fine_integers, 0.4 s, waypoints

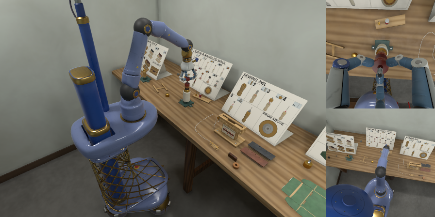R 516 29 1007, 13 5 -99, -45 -89 -10, 30, tips 0 -24 132, 20 10 132, -20 10 131. Base. Camera -310 -877 1659, 45 66 -60, 82 -57 -3
51554,2901,100689,-29714,7156,-1800,2981,0,-2419,13202,2045,997,13202,-1950,966,13109,0,0,0

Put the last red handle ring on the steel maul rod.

51537,2891,97947,-29710,7141,-1841,1453,0,-1819,12897,1541,609,13008,-1657,662,12911,-2,-12,0
